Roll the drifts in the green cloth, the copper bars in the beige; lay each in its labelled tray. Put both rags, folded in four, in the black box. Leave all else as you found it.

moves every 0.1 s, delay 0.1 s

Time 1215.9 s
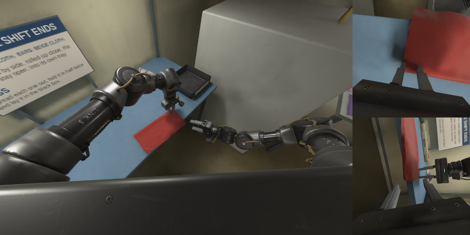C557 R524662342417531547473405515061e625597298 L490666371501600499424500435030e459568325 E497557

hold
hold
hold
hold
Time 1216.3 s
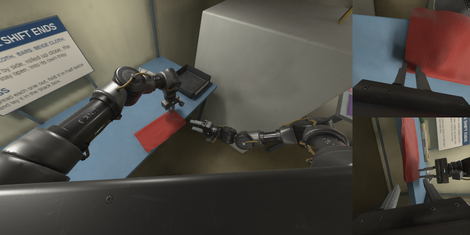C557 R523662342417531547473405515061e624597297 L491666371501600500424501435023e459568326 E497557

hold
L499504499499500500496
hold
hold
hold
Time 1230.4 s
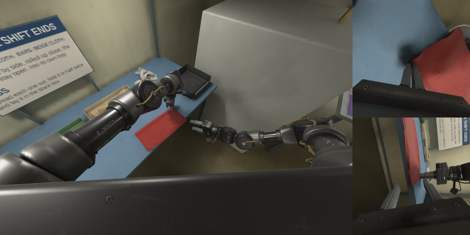C557 R523662342417531547473405516061e624597297 L491666376501600497487498401005e470574319 E497557

L496495500501506500500
L496493501501506500500
L498495500501505499500
L499498500
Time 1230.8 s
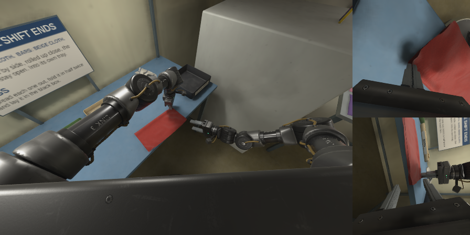C557 R524662342417531547473405516061e625597297 L490664376501600499479499402002e466570322 E497557

L499500500500501500500
hold
hold
hold
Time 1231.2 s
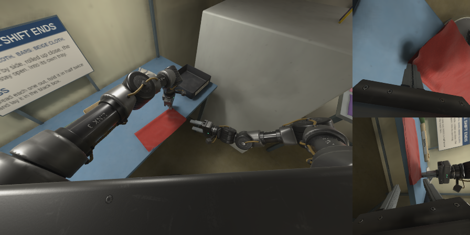C557 R523662342417531547473405516061e624597297 L489664376501600499478499402002e466570322 E497557

R497502505500501500494 L501501499
R493503509500502500490
R492503511500503500500 L502501499
R492503510500503500490 L502502498
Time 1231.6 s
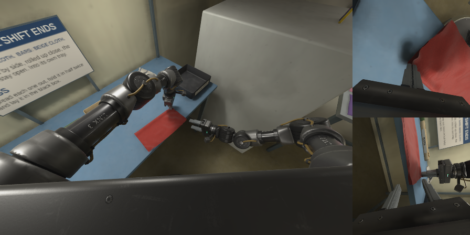C557 R521663345419531549474405516051e622598298 L490664376501600499478499402002e467570322 E497557

R493503510500503500500 L502502498
R493503510500503500500 L501501498
R492503509 L501501499
R493504507
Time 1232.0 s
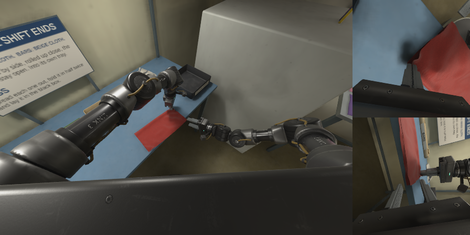C557 R518664350420531552474405517046e618601300 L491664375501600499478499402002e466570322 E497557

R493503506
R493503506500501500497
R493503507
R493503506e491502506
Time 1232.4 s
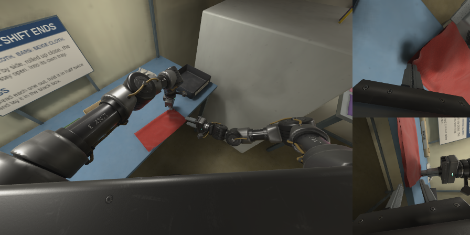C557 R515665352421531553475405517043e615602301 L491665375501600499478499402002e467570322 E497557

R492503506500501500500e491502506
R493503505
R496502502
R499501501
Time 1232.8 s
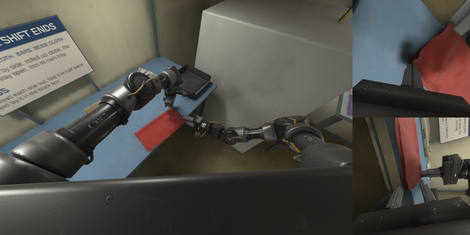C557 R513666354421531553475405518043e612603303 L491664375501600499478499402002e467570322 E497557

hold
hold
R500500500500500500489
hold
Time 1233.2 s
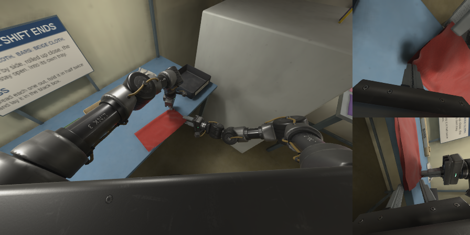C557 R513666354421531553475405518040e612603303 L491664375501600499478499402002e467570322 E497557

hold
hold
R500501499500500500489
hold
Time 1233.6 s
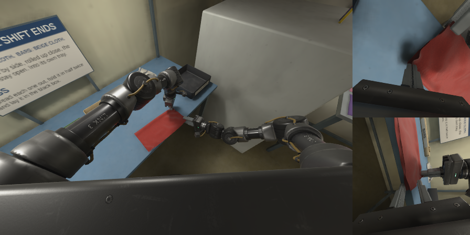C557 R513666354421531553475405518021e612603303 L491664375501600499478499402002e467570322 E497557

R499501500500500500490
hold
R500500500
hold
R500500500500500500495
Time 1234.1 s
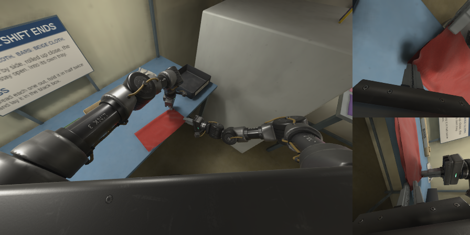C557 R513666354421531553475405518011e612603303 L491664375501600499478499402002e467570322 E497557

R500500500500500500495
hold
hold
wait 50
R498493498504498496500 L498494498500503500500
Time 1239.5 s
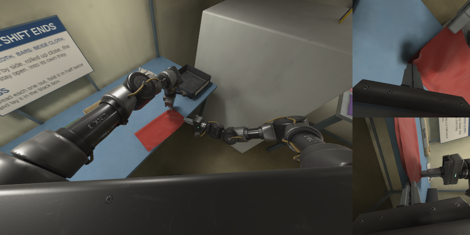C557 R513666354421531553475405518003e612603303 L491664375501600499478499402002e467570322 E497557

R496485496507497492500 L496487497500506500500
R495481496508496490500 L494483497500507500500
R494481496508496490500 L494484496500506500500
R495481496509496491500 L495484496500506500500
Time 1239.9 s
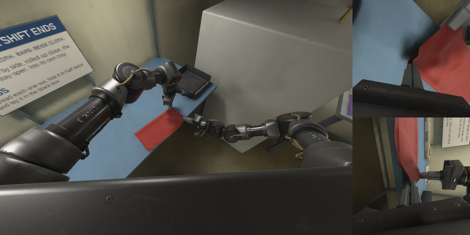C557 R511659353423535553462408506003e615597306 L489658374501600499470500405002e458563326 E497557

R495482495509495491500 L495484495500507500500
R493483493509494490500e500484511 L492484494500507499500
R489483491509493489500 L489485491501507499500e471477507
R487485489510493488500 L488485490501507499500
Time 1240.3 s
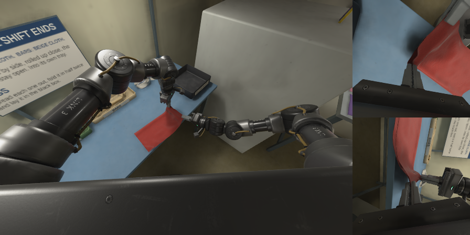C557 R508651350424539552449415490003e614591310 L486652371501600500460501408002e448554329 E497557

R487485488510493488500 L488484490501507499500
R488485488510493488500 L488484490501506499500
R489484490510493489500 L489485490501506499500
R488485490510493489500 L488485490500507499500
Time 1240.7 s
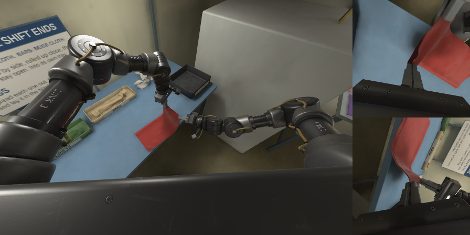C557 R503645345426545550437428472003e613587314 L481645367503600502452503412002e437547331 E497557

R487485489510493488500 L488485490500507499500
R488484489510493488500 L488485490501507498500
R488485489509493488500 L488485490501507499500
R488485489509493488500 L488484490501507499500
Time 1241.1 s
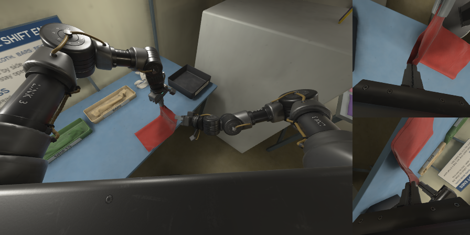C557 R498638341429550550430445455003e608582319 L476638363505600503443505418002e427541330 E497557

R489486490510493489500e484485515 L489486490501506499500
R488491489509493490500 L488492490502506498500
R487497489508492489500 L488497490503506497500
R488500489508492489500 L488500490504506497500
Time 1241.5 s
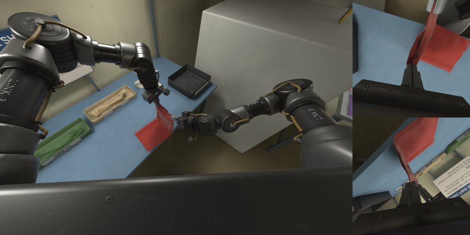C557 R492634336432555549428463441003e600577325 L471634359508600506436510424002e417537328 E497557

R488500489508492490500 L488501490504506497500
R488501489508492490500 L488501489503506497500
R488501489508492490500 L489500490503506497500
R488500489507492489500 L488500490504506497500
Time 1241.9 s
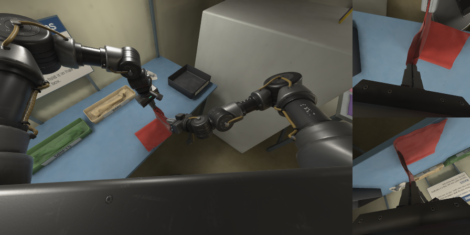C557 R487634332435558549431482430003e591574330 L466634354513599510430516430002e407536326 E497557

R488501489507492489500 L488501490504505497500
R488505490507491490500 L488506490503504497500e480502493
R489511489507491490500 L489511490503502496500
R491513490507491490500 L490512491503501496500
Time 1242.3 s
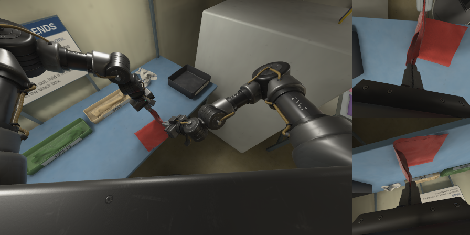C557 R483636327438563547440500420003e579568334 L461636350519597514427524435002e398538323 E497557

R490513490507491490500e469494505 L490513491503501497500
R489513490507490490500e467493503 L490513492504501497500
R489514490507490490500e467493503 L489513491504501497500
R490513490506491490500e468495501 L489513490504501496500
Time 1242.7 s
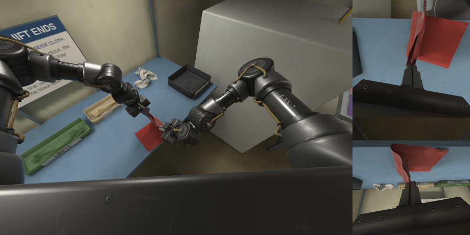C557 R478641323441567545453517413003e566566336 L457641346524595519428530438002e389543319 E497557

R490513490506491490500e468497500 L490513491503501496500
R490513490506491491500e470499498 L490513491503501497500
R491514491506492492500e473502497 L490513491502500498500
R491514491505492492500e474503496 L490513491502500498500
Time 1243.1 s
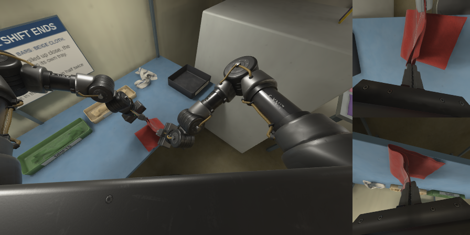C557 R474647319444570544467531411003e553566335 L452647342528593522429536440002e382549315 E497557

R491514490505492493500e476504496 L491514492502500498500
R490514491505492493500e478505496 L490514492502500497500
R491513491505492493500e483510494 L490512492502500497500
R495508494503495495500e492510496 L494508494
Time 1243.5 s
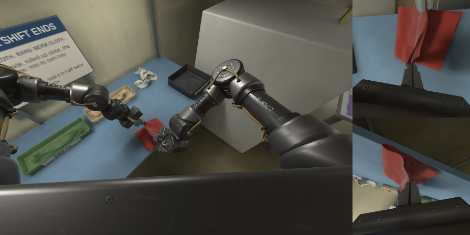C557 R469652315447573543482540410003e544568333 L448653339532592524430540441002e375554310 E497557

L498503498501500500500
R501501500
hold
hold
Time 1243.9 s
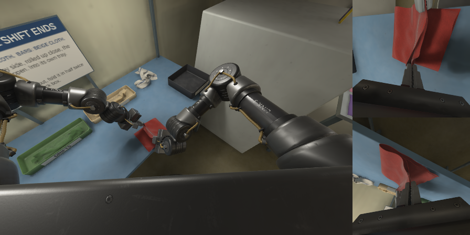C557 R469653315447573543484541410003e543570332 L448653338532591525430540441002e374555309 E497557

hold
R500500499
R501500499
hold
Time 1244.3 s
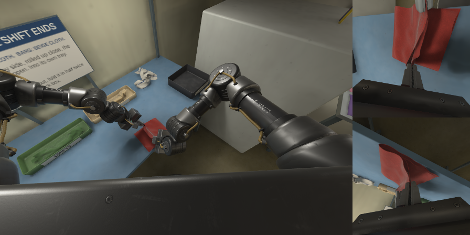C557 R469653315447573543484541410003e544570333 L448653338532591525430540441002e375555309 E497557

hold
hold
R497504495501498499500 L496504497501500499500
R493508491502497498500e493513495 L493508493
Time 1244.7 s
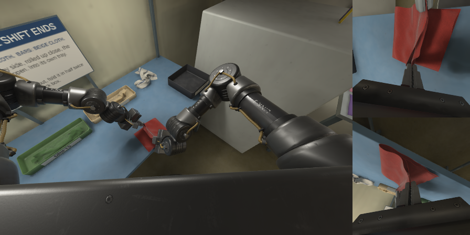C557 R468654314447573543485542410003e543570332 L447654338532591525430541441002e373556308 E497557

R492509489502497497500e495521492 L491509491501500499500
R492509490502497496500e493519493 L491509491501500499500
R492509490502497496500e489514493 L492509492502499499500
R492509490503496497500e492515493 L492509492502500499500
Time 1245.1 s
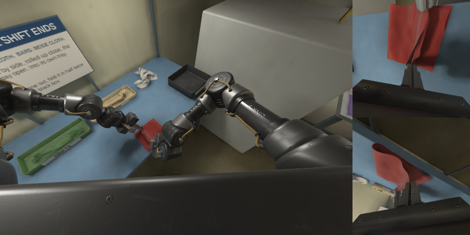C557 R465657310449574543491545411003e539578329 L444657334534590527431543442002e369559304 E497557

R494508492503496497500e496515494 L493508492501500499500
R495507493502497498500e498513495 L494507494501500499500e490511487
R495505494502497498500e498510495 L494506495501500499500e489512486
R495505494502496498500e498509495 L494507495502500499500e490511486
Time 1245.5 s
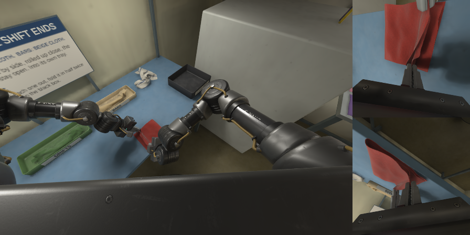C557 R462660307449574543497549413003e538583327 L441661331535589528432545442002e365564299 E497557

R495505493502496498500e497509495 L494507495502500499500
R495505494502497498500e497508496 L495506495501500498510
R497503497502498499500e498505497 L497503497501500499508
L499501499
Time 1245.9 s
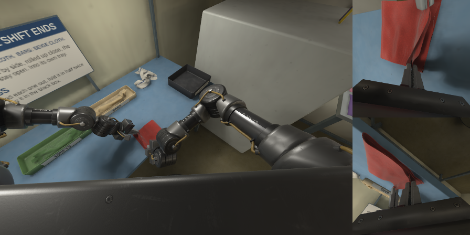C557 R460662305449574543502551414003e537586325 L439663329537588529432547443010e362566295 E497557

R501501500 L501501499500500500500
hold
hold
hold
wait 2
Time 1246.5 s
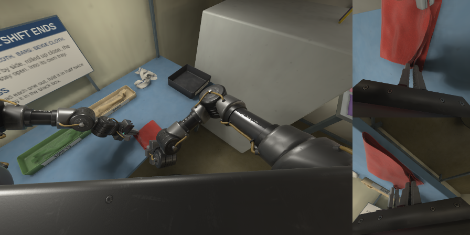C557 R460662305449574543502551414003e537586325 L439663329537588529432547443010e362566295 E497557

hold
L500500500
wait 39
L500500500500500500509
hold
hold
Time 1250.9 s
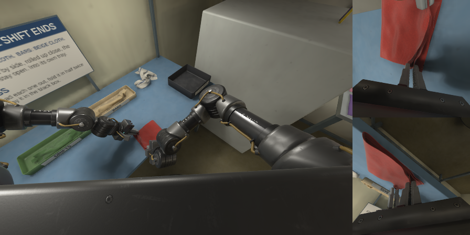C557 R460662305449574543502551414003e537586325 L439663329537588529432547443019e362566295 E497557

hold
L501500500500500500509
hold
L500500499
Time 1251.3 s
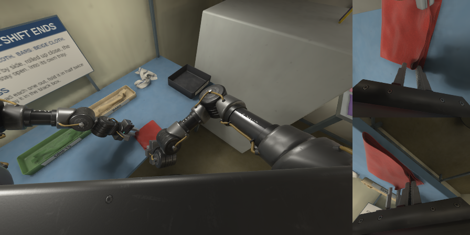C557 R460662305449574543502551414003e537586325 L439662329537588529433547443028e362566295 E497557

L498496498
L495491496
L494487496
L494487496
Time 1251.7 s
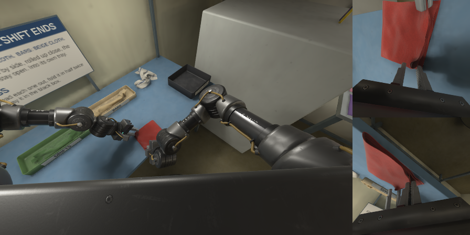C557 R460662305449574543502551414003e537586325 L437660328537588529432547443028e360564293 E497557

L494488495
L495488495
L495487496
L495489496
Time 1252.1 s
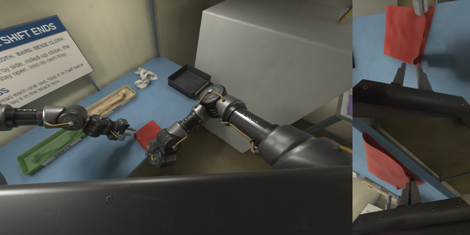C557 R460662305449574543502551414003e537586325 L435654326537588529433547443028e357560290 E497557

L496493498
hold
hold
hold
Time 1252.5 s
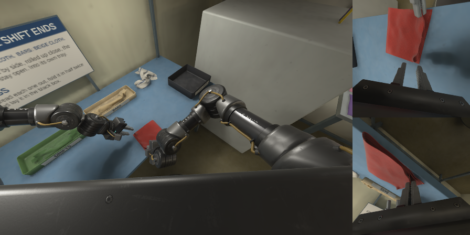C557 R460662305449574543502551414003e537586325 L434652326537588529433547443028e356559288 E497557

hold
hold
L501500499
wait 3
R499502498499499499500
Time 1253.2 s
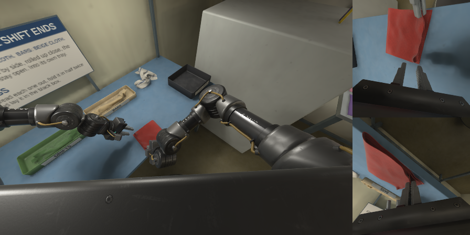C557 R460662305449574543502551414003e537586325 L434652325537588529432547443028e356559288 E497557

R498504497499498498500
R497505496499498498500e499504498
R498504496499498499500e503506498
R502503495499498499500e508508499
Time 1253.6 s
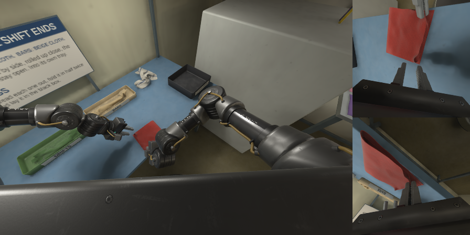C557 R459664304449576541506550414003e537588324 L434652325537588529433547443028e356559288 E497557

R505502494499498500500e510506500
R506501494499498501500e508502501
R506501494e505500502
R507501494499498500500
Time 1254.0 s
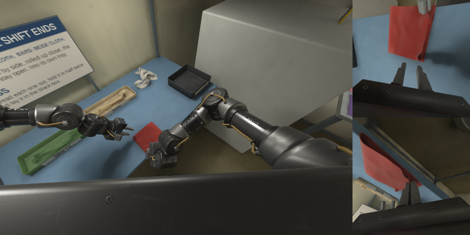C557 R461664301448576539507549413003e540589325 L434652325537588529432547443028e356559288 E497557

R507501494
R507501494499499500500
R506501494499499501500
hold
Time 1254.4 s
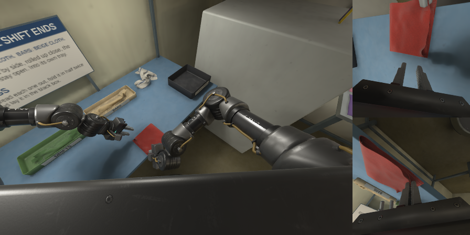C557 R464664299447576537509548413003e541588325 L434652325537588529432547443028e356559288 E497557

R501500499500499500500
R500500500 L500501500
hold
R500501500500500500506
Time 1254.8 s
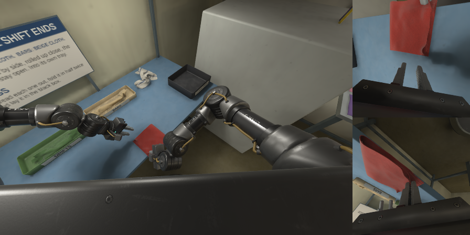C557 R464664298447576536510548413003e542588326 L434652325537588529433547443028e356559288 E497557

R500500502
R500499503500500500513
R500498504
R500498503500500500508
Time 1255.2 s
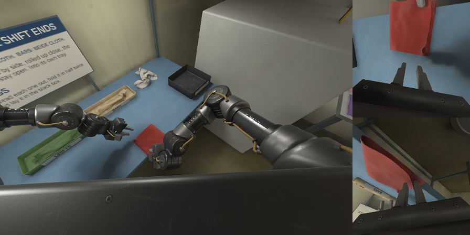C557 R464664299447576536510548413016e542587326 L434652325537588529433547443028e356559288 E497557

R500498503
R500498502
R503496499
R506493496
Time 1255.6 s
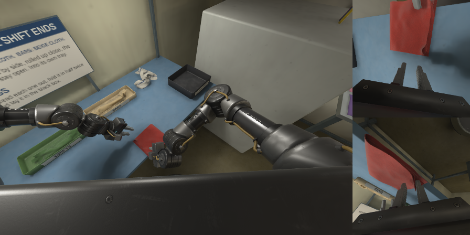C557 R464662300447576536510548413024e543587326 L434652325537588529433547443028e356559288 E497557

R508491494
R508490494
R507490494
R507490496499501500500
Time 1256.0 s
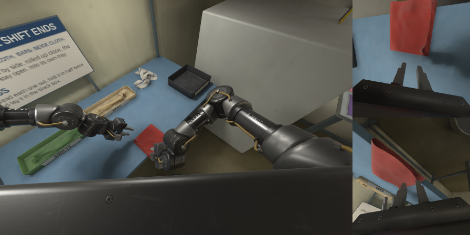C557 R468658298446576536510548413024e544589326 L434652325537588529432547443028e356559288 E497557

R509491503495506500500
R512491511491511499503
R513491515489514499500e498487506
R513490516488515499500e496473511
